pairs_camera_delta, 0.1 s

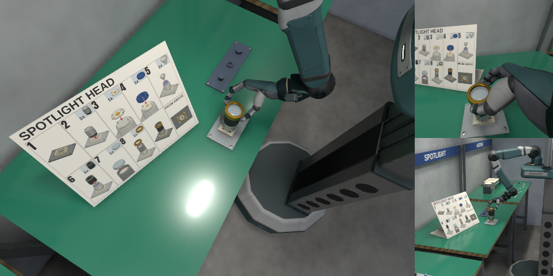R 86 -88 730, -61 66 44, -61 -75 27, 54, tips 15 11 124, 24 79 126, 6 79 125. Camera 757, 8 -39 -92

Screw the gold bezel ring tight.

position x=+0 y=+0 z=+0 rotation rx=+0.8 ry=+0.9 rz=-0.9 thumb thumb_x=+0 thumb_y=-1 thumb_z=+0 index index_x=+0 index_y=+1 index_z=+0 middle middle_x=+0 middle_y=+1 middle_z=+0
